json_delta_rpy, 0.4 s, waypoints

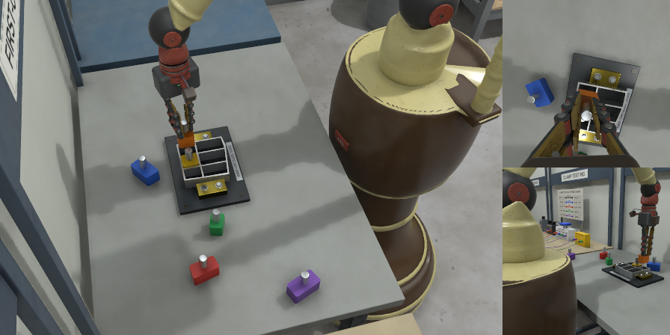R 592 -116 945, -1 0 -100, -100 -3 1, 16. Camera 847 754 1866, -29 -57 -77, -90 44 0

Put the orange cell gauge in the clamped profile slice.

{"arm": {"position": {"x": -0.1, "y": 0.5, "z": -13.1}, "rotation": {"roll": -0.3, "pitch": -0.1, "yaw": 0.3}, "grip": 0.00}}
